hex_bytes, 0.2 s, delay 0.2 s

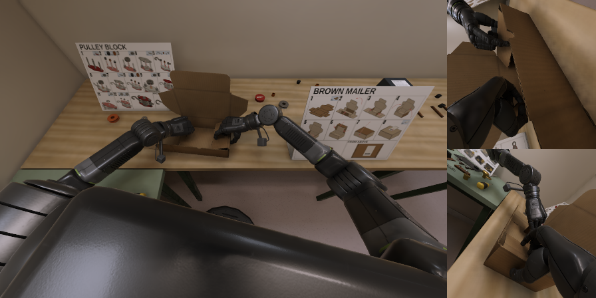R 2 537 361, -30 95 3, -95 -30 12, 37, tips 15 10 124, 15 81 125, 6 44 72, -10 41 64, -21 40 58. L -179 554 432, -15 74 66, -98 -2 -20, 0, tips 17 -37 107, 19 -50 108, 6 -45 63, -10 -43 56, -21 -42 51. Base. Head 14 59. Camera 595, 0 86 51, 100 0 0

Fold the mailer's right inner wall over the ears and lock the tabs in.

7FF7E380BA197FF804D807F88188057FD7DC800800800800800800800800800800800800800800800800FFF800800800800800800800800800800800800800800800800800800800800
